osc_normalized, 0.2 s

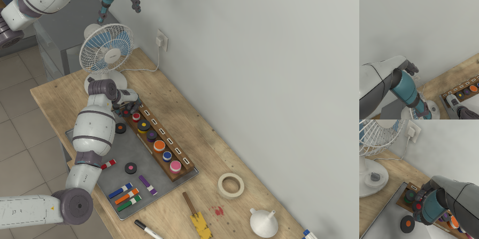R 807 34 102, -2 0 -100, 100 -2 -2, 32, tips 22 32 153, 34 84 154, 9 85 154. L 817 92 581, 0 0 -100, -100 0 0, 119, tips 21 14 152, 30 -130 154, 6 -130 154. Base. Camera 283 -814 1371, 44 43 -79, 79 -60 12

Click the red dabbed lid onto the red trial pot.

[0.153, -0.077, -0.023, 0.000, 0.000, 0.000, 0.71, 0.000, 0.000, 0.000, 0.000, 0.000, 0.000, 0.000, 0.000, 0.000, 0.000, 0.000, 0.000, 0.000, 0.000, 0.000, -1.00, 0.000, 0.000, 0.000, 0.000, 0.000, 0.000, 0.000, 0.000, 0.000, 0.000, 0.000, 0.000]
